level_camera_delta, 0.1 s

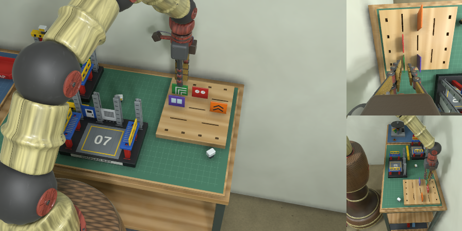R 31 984 997, 0 100 0, -20 0 -98, 18. Base. Camera 1094, 0 76 65, 100 -1 0

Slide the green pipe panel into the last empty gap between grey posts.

R500500500 B500500500
